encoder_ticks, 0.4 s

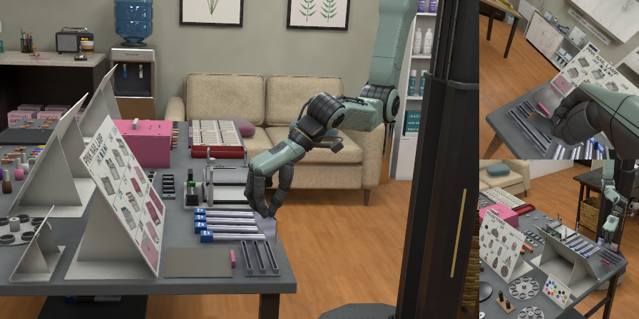R joints -51 9 92 -26 -70 41, 487 388 112, 6 0 -100, 98 21 6, 0, tips 20 46 149, 31 65 150, 8 66 150, -13 50 69. Torso joints 748. Base. Camera 676 1608 577, -10 -96 -27, -100 9 4
1466,2147,3097,1748,1255,2515,0,20,46,149,31,65,150,8,66,150,-13,50,69,748,0,0,2048

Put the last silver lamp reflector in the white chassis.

1615,2070,3246,1964,1290,2139,0,20,54,147,30,62,149,8,63,148,-13,51,67,748,0,0,2048
